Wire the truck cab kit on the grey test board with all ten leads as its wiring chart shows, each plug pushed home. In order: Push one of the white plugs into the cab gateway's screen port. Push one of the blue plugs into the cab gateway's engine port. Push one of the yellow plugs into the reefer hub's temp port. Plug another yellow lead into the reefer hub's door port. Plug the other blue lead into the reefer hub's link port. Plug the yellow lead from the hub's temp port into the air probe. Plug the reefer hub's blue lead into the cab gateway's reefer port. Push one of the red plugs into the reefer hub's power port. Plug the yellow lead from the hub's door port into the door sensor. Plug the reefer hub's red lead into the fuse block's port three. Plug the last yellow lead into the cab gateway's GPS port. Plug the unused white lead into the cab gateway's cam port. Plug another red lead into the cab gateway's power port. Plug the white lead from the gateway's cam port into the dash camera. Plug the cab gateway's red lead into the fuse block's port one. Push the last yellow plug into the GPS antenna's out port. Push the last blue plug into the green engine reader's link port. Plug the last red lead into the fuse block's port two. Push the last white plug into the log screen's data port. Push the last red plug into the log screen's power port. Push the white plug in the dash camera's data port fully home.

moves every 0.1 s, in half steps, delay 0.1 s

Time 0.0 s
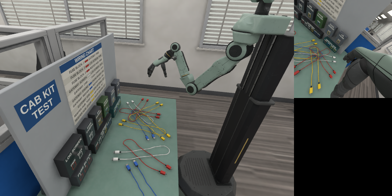C532 R528635556500600500400500500115t519487648i527625649m505626650r484626645e597642520

hold
Rm500498500
Ri497500500m500477498r500488501
Ri495500500m501448482r500451492
Ri493500499m502436455r502430465
Rm502453450r503440438
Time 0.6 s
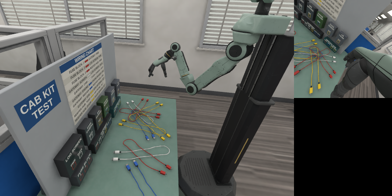C532 R528635556500600500400500500099t519487648i524624649m506586640r483592643e597642520

Rm502480464r504472445
hold
Rm500498492r500500491
Ri500501500m500500494
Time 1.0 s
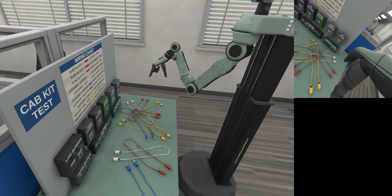C532 R528635556500600500400500500081t520487647i520621650m508553595r487548582e597642520

R499510475501496504500t500503501i500497500m500500496
R497524436503488511500t500507501i500494500
R496532413504484514500t500510501i500491500
R497532407504484514500t500511500i500490500
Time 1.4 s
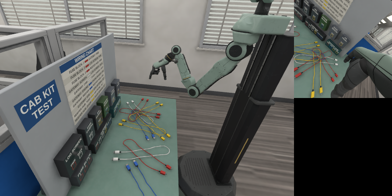C532 R527638547494600502400494494073t520492649i520616650m508553590r487548580e600646515

R497530407505484512500t500510500i500490500
R497532409503484511500t500510500i500489500
R499532410503484511500t500511500i500489500
R499532410503482511500t500511500i500489500
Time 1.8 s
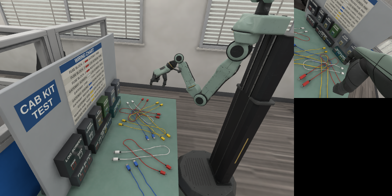C532 R526645526485599504403486482053t520505649i520602650m508553590r487548580e609653500

R497530407502482513500t500511500i500489500
R499530408502482513500t500510500i500489500
R501530410502482513500t500510500i500489500
R499530410502484513500t500510500i500495500
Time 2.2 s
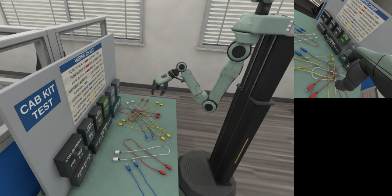C532 R525652506475597505408478468033t520518649i520588650m508553590r487548580e621658487

R499530410501484511500t500510500i500495500
R500530412501482511500t500499500i500498500
R498528418502484513500t500508498i501487497m500500498r500500498
R498526424501486511500t500501500i500498500m500500501r500500499
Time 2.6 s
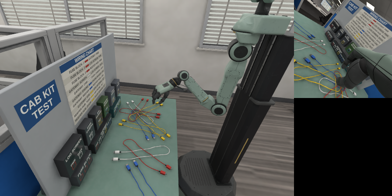C532 R525658486467594503415471456023t520526649i520583650m508552590r487548580e634659479

R501522435501486509500t500504500m500500501
R501518448501488509500t500501500i500501500m500500501
R500512466t501515497i502486496m500500497r500500498
R500506487t500501500i500501500m500500499r500500501
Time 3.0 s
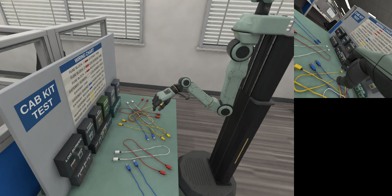C532 R524662472460592502421467448016t520531648i521579649m508552590r487548579e643659477

R499500497497498501500t500502500i500500501r500500501
Rt499494502i498509503m500500502
R499500502i499504501
hold
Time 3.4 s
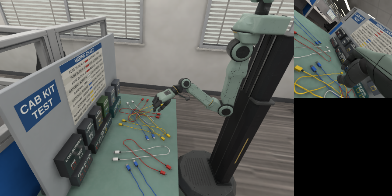C532 R524663471460592500422466448013t519533648i521579650m508552589r487548580e644659477

hold
hold
R460494494508502509500
R421486490514504517500
R412484487516506517500
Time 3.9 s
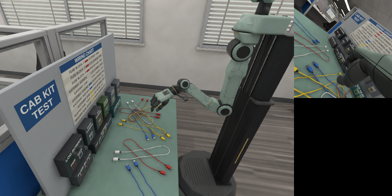C532 R518662471456589504423464447016t519532649i520580650m508552590r487548580e642659478

R414484488517506518500
R422484488516506517500
R432486490512504516500
R444488493510504514500
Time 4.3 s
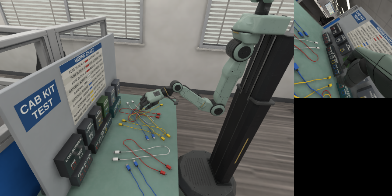C532 R499658469446582517425462446016t519532649i520580650m508552590r487548580e630659479

R454490494509502511500
R474496496506502508500
R492498498
hold
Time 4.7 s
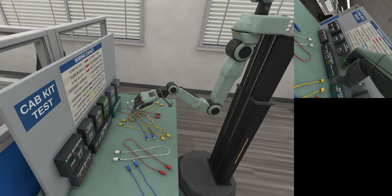C532 R491657468441578522426460446016t519532649i520580650m508552590r487548580e623658478

hold
hold
hold
R496506459504502499500
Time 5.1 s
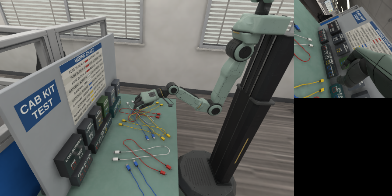C532 R491656468441577522427459446016t519532649i520580650m508552590r487548580e624658478

R494514419508506500500
R495516402510506501500
R497514403510506501500
R496514405510508501500
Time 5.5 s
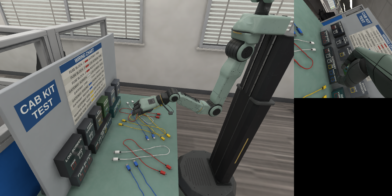C532 R490659451442576529424463446016t519532649i520580650m508552590r487548580e622658476

R496514405510508503500
R495514406510506503500
R497516409510506503500
R497514415508506502500
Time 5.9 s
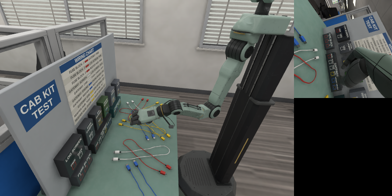C532 R489662431442572539422465448016t519532649i520580650m508552590r487548580e616657469

R498512426508506502500
R498510439506504502500
R500508452504504501500
R500504473
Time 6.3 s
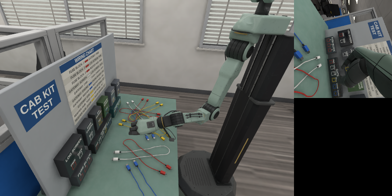C532 R489665415443569546420467450016t519532649i520580650m508552590r487548580e611654460

R500500492502500501500
hold
hold
hold
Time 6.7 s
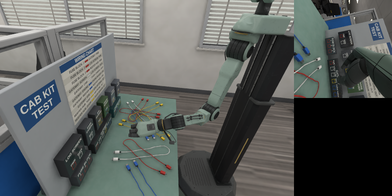C532 R489665413443568547420467450016t519532649i520580650m508552590r487548580e609653458

hold
R524480497
R548460494
R553456491
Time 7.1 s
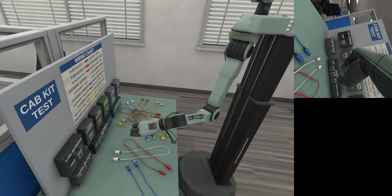C532 R492662413443568546420467450016t519532649i520580650m508552590r487548580e611654458

R548460494
R539466495
R531474495
R518486497
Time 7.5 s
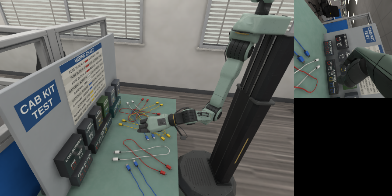C532 R502654411443568546420467450016t519532649i520580650m508552590r487548580e615655459

hold
hold
hold
B501500496
B504500485
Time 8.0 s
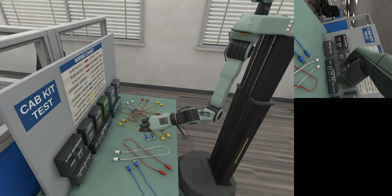C532 R503653411443568547420467450016t519532649i520580650m508552590r487548580e615655459

B507500470
R496502505 B510500458
B512499452
B512499453
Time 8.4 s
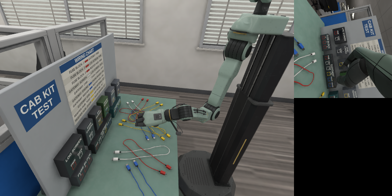C532 R496653424447568551416467457016t519532649i520580650m508552590r487548580e611655462

R500498500 B510500461
B507500473
B503500486
R502500496 B503500489
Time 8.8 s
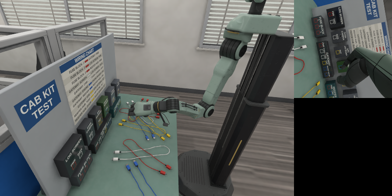C532 R486653443453568557412467467016t519532649i520580650m508552590r487548580e605655468

B508500480
R498500502 B514500466
B517499456
B517499453
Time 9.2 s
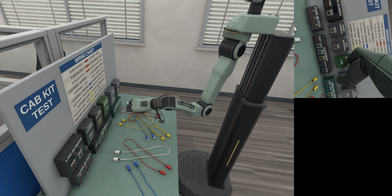C532 R481652455457568560410467473016t519532649i520580650m508552590r487548580e601655471

B515499458
B512500470
B506500485
R502500496
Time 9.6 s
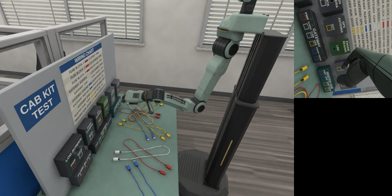C532 R472653479465568565407467485016t519532649i520580650m508552590r487548580e594655479

R502500496500500500500
hold
hold
hold
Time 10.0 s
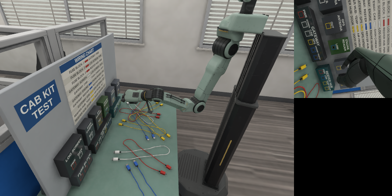C532 R472653479466568565407467485016t519532649i520580650m508552590r487548580e593655480

E504500
E523498
E549495
E567493
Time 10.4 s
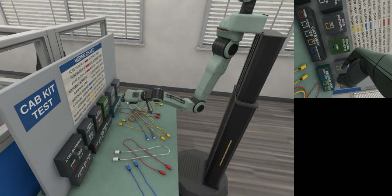C532 R472653479466568565407467485016t519532649i520580650m508552590r487548580e593655480

E565493
E543495
hold
hold
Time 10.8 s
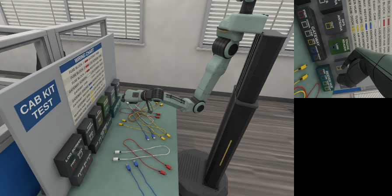C532 R472653479466568565407467485016t519532649i520580650m508552590r487548580e593655480

hold
hold
hold
hold
R511510476501486496500
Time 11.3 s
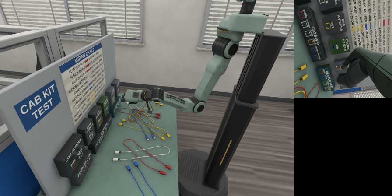C532 R472653479466568565407467485016t519532649i520580650m508552590r487548580e593655480

R522520454504472491500
R526522446504466491500
R524522448502466490500
R519522449502466490500
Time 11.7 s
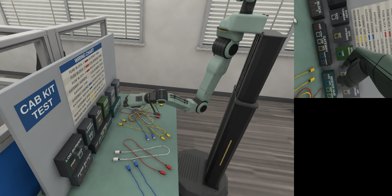C532 R476657469457569559410473466016t519532649i520580650m508552590r487548580e599656481

R515522450502466490500
R509522449502466490500
R505522448504466491500
R503524449504466491500
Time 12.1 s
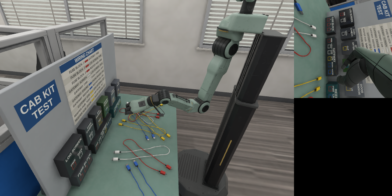C532 R478662458449571549420481443016t519532649i520580650m508552590r487548580e603657483

R499524451502466490500
R496522452502466490500
R494524452502466490500
R493524449502466492500
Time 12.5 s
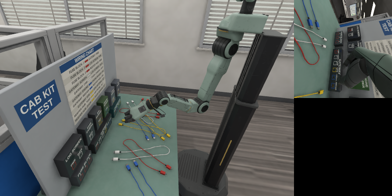C532 R478667446443573537436489424016t519532649i520580650m508552590r487548580e601657482

R493522449502466492500
R492522451502466492500
R492522453502466492500
R492522453502466492500
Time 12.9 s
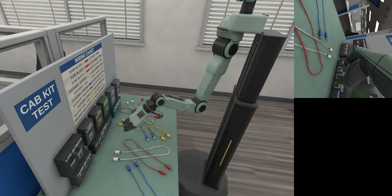C532 R476673434439576524457494410016t519532649i520580650m508552590r487548580e597656481

R492524453502466492500
R492524453502466492500
R492522453502466492500
R492522453502466492500
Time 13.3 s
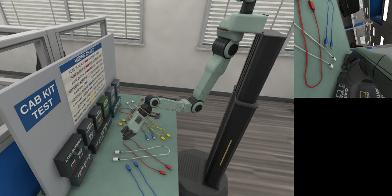C532 R475678423439579510482498402016t519532649i520580650m508552590r487548580e589654478

R491522455502468492500
R483522464499472494500
R473520474499478496500
R466518488500486498500
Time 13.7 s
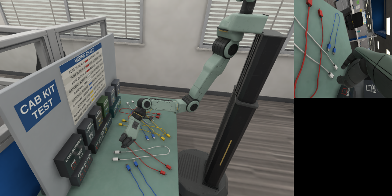C532 R472683413442581497504500400016t519532649i520580650m508552590r487548580e580650475

R463514500
R477508503
hold
hold
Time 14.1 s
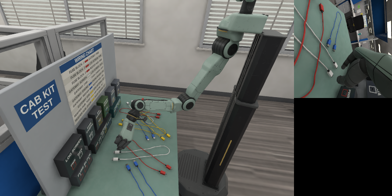C532 R466686412443582495509500400016t519532649i520580650m508552590r487548580e572646474

hold
hold
hold
R494528501
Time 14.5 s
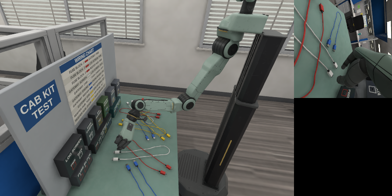C532 R466686412443582495509500400016t519532649i520580650m508552590r487548580e572646474

R489556502
R491558502
R498546502
R500534502
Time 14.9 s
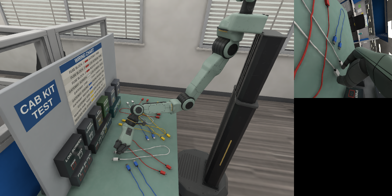C532 R464697413443582495509500400016t519532649i520580650m508552590r487548580e571645474

R502524500
R502512500
hold
hold
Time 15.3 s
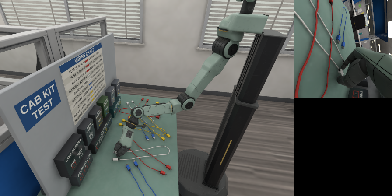C532 R464700413442581495508500400015t519532649i520580650m508552590r487548580e571645474

Rt500504500i500498500
Rt501507500i501495500
hold
Rt501506500i501494500
Rt500505500i501493500
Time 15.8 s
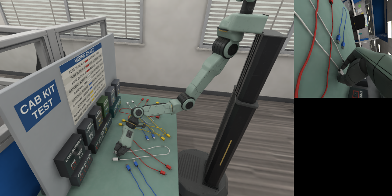C532 R464700413442581495509500400009t519537649i520579651m508552590r487548580e571645474

Rt500505500i501493500
Rt500505499i501491499
Rt500505500i502490499
Rt501506498i502489497
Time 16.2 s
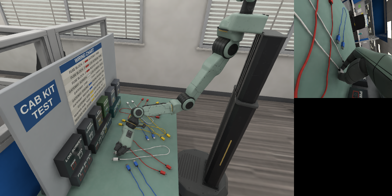C532 R464700412442581495509499400002t520542649i521575652m508552590r487548580e571645474

Rt502520492i504476491m500500497r500500497
Rt504534485i507464483m500499496r500500496
Rt505538482i508460480
Rm500500496r500500496
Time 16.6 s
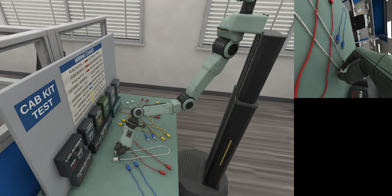C532 R464700412442581495509499400000t520544648i521573651m508552588r487548578e571645474

Rm500500496
Rm500500496r500500497
Rm500500496r500501497
hold
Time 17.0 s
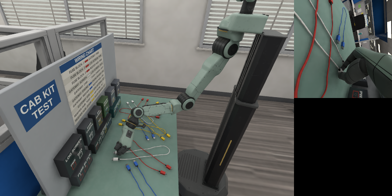C532 R464700412442581495509499400000t520545648i521572651m508552583r487548573e571645474

R502504502m500500496r500501497
R500490502
R497470503m500501497r500501497
R487454513500508498500t504530487i506466485m500501497
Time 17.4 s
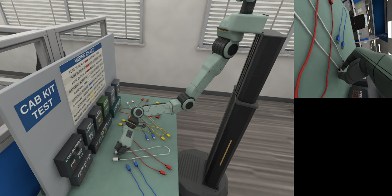C532 R464700413442582495509500400000t520545648i521572651m508552579r487550570e571645474

R478454526500516498500t503523491i505473489m500501497r500501497
R467470538500522500500t502517494i503480493m500501498r499501498
R460486542500526500500r499502499
R453498535500522500500t504516494i498479492
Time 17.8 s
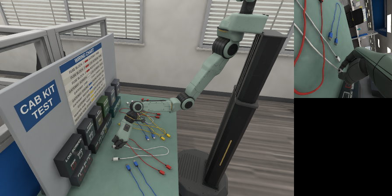C532 R459691418443582501498500400000t519545648i527572651m508554575r487551566e570645475

R451504526500514500500t505519493i502478491
R458506515t505520493i503478492m500500501r500500501
R468506507502502502500t505524491i504475490
R483504502t505528489i505472489
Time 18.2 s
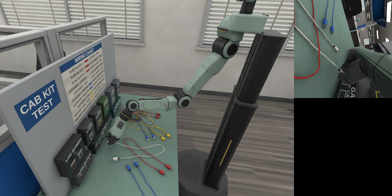C532 R449691425444582507487500401001t520543648i521572651m508554575r486552567e564641475

Rt504527489i505473489
Rt504523491i504477491
Rt503518494i501481493
hold
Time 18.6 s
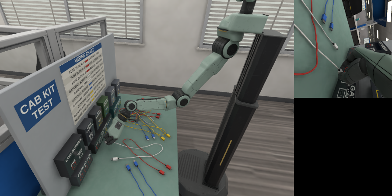C532 R447692425443582508486500401000t520544648i523572651m508554576r486552567e563640474

hold
hold
R493498503496502499500
R487498505492506498500
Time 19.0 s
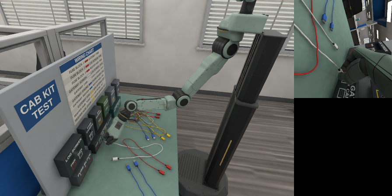C532 R447692425443582508486500401001t520543648i521572651m508554576r486552567e563640474

R485498505494506501500
R489498504496504501500
R494498501
hold
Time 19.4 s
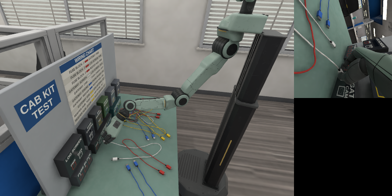C532 R444691426444582506482496402001t520543649i521572651m508554576r486552567e561639475

hold
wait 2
R496498499502500502500
R492498498503498503500
R492500500
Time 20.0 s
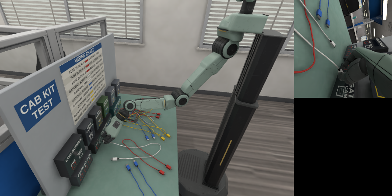C532 R443691426443582507482496402001t520543649i521572651m508554576r486552567e561639475

R491500502
R491500502
R489500502
R489500502
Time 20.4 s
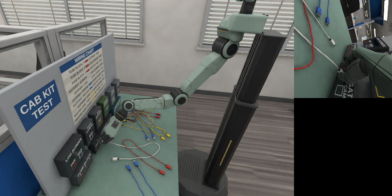C532 R442691426442581507483497401001t520543649i521572651m508554576r486552567e559637474

R489500502
R491500502t502521493i503479493
Rt502524491i504475491
Rt502528489i505472488
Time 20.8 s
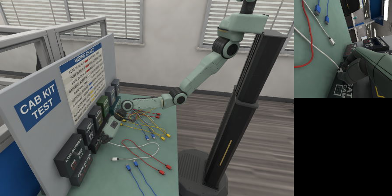C532 R440691426443582507483497401001t522544649i521572651m508554576r486552567e557636474

Rt502531487i506467486
R495500503t503534485i506464483
Rt503537482i504461480
hold
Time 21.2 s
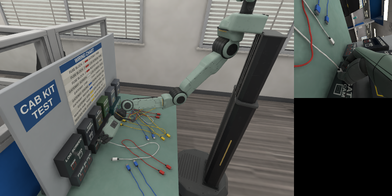C532 R440691426442581507483497401000t522544648i523572651m508554576r486552567e557635474

R496502501
R491502504500492500500
R486502507500486500500
R484502509500484502500
